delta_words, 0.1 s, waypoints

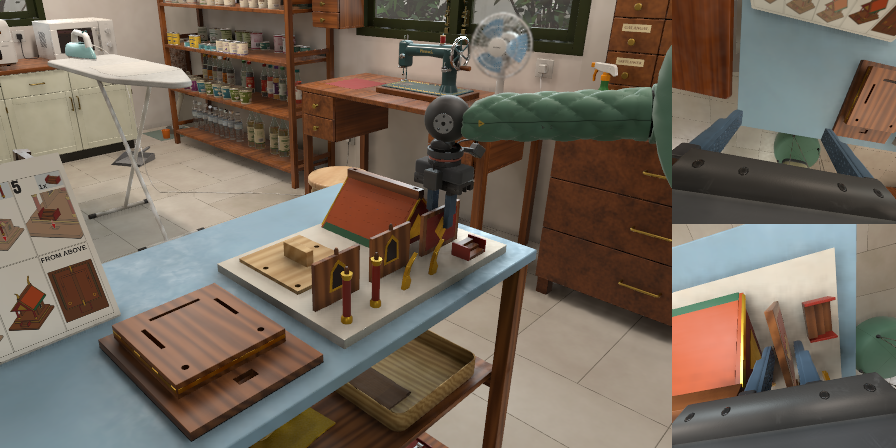R 209 466 1067, 0 100 0, 69 0 -72, 28. L -448 270 495, 0 100 0, 74 0 67, 110. Camera 548, 0 41 91, 100 1 0

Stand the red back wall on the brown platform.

R up 1 ccw 1 close 28 L down 1 away 1 tipaway 0
